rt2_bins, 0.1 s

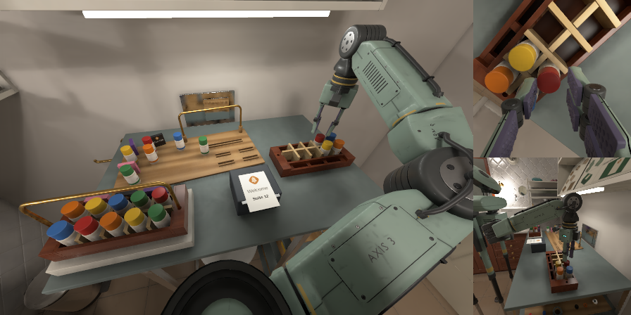R 667 -374 117, 0 1 -100, 66 76 1, 34. Base. Head -8 43. Camera 238 -11 420, 72 -10 -68, -13 -99 0

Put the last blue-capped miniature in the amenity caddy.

0 130 142 129 130 126 134 183 128 128 128 128 128
